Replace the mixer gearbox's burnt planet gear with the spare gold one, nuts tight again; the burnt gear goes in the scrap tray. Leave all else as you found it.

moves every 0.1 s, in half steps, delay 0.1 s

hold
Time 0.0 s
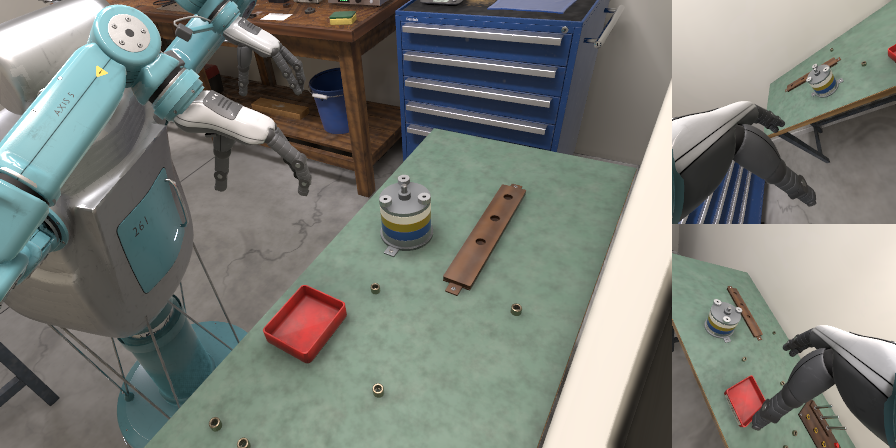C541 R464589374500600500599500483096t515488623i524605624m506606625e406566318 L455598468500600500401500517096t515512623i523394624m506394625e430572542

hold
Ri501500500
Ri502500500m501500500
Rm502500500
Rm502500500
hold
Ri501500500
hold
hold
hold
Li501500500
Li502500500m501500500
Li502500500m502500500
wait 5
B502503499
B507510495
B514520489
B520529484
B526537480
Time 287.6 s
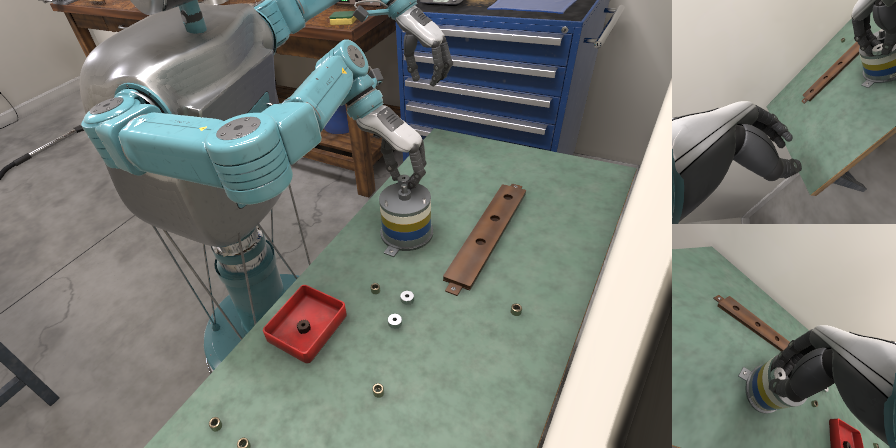C541 R515628422500600499572499430016t515531624i524562626m506562625e463578374 L535612488500600500421500561030t515476625i523430626m506431625e506574574

R499480499501398501500t500499500i500502500m500502500e439498427
R499482499500382500500t500498500i500503500m500503500e429516421
R499488499500382500500t500497500i500504500m500503500e432522432
R501494499501390499500e446520452
R501498499501396499500t500498500
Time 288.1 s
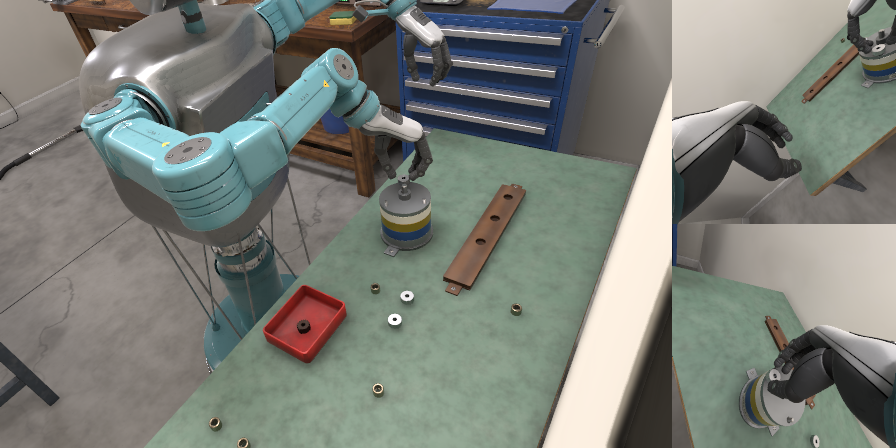C541 R515625422499600499600501503022t515528624i524566626m506566626e450578359 L535612487500600500421500561030t515476625i523430626m506431625e506575575

R501498499501400499500m500501500
R501500499503404500500
R504500498501402499500e522546514
R503500500500394500500e542558534
R500506500500386500500
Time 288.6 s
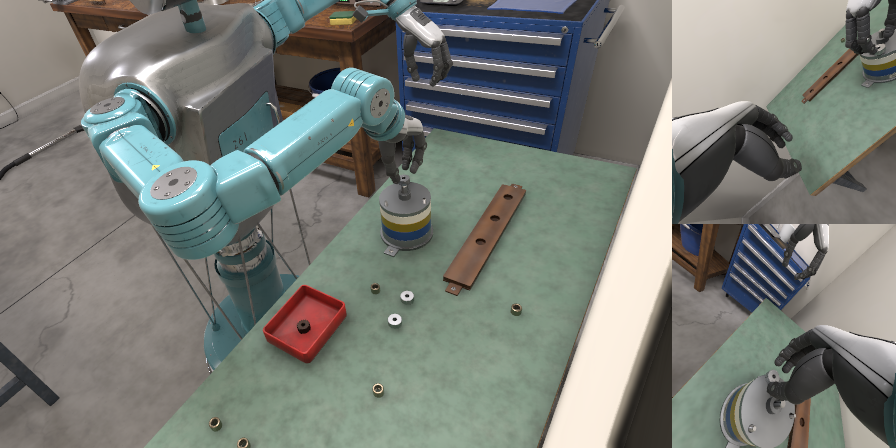C541 R515624421500600500559500581026t515527624i524567626m506567626e447585357 L535612488500600500420500561030t515476625i523430626m506431625e506574575

R500514500500382500500
R500520500500398500500t500505500i500495500m500495500
R500518503500442500500i500494500m500494500
R500512500t500505500i500494500m500494500
R499506499499498499500t500499500i500494500m500494500
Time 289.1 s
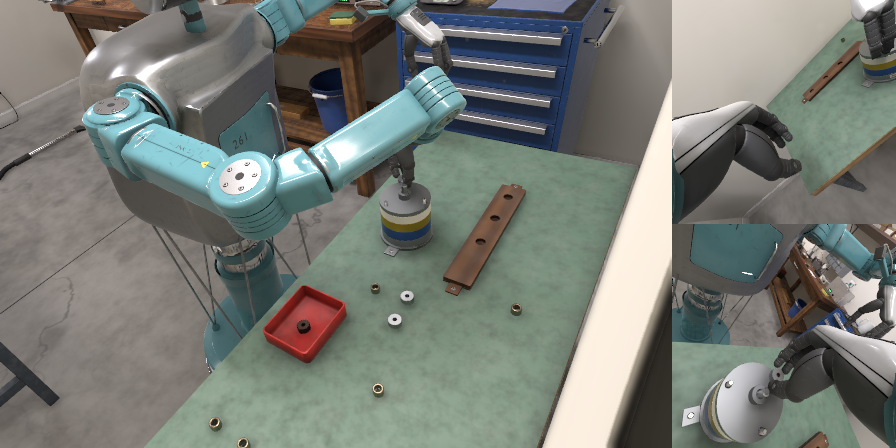C541 R515628422500600501477499597019t515530624i524564626m506563626e461592371 L535612488500600500420500561030t515476625i523430626m506431625e506574575

Rt500501499i500498499m500498499
Rt501507498i499497498m500497498
Rt501513496i499496498m500496497
R500502497500504500500t501514496i499494498m500494497
R501502499499538501500
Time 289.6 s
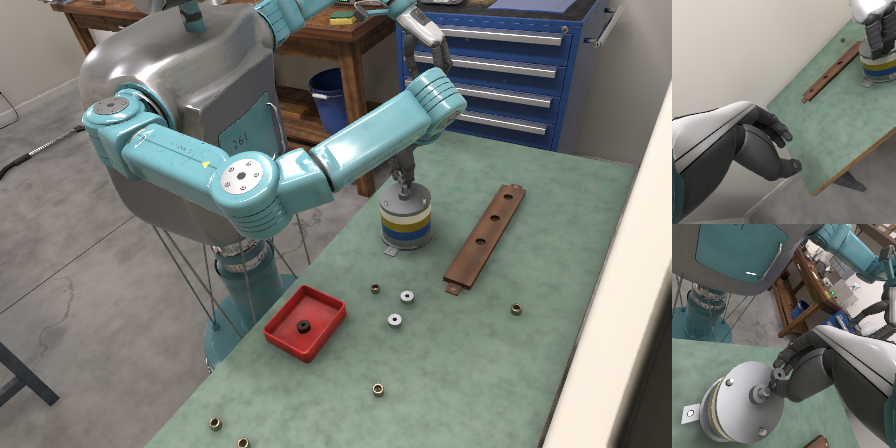C541 R515628421500600501476499597015t515531624i524561625m506561625e461593371 L535612488500600500421500561030t515476625i523430626m506431625e506574575

R501502499497584500500t501512497e445500438
R499502499499608499500
R499500499501612499500
R499500499503608500500
R499502499501604499500
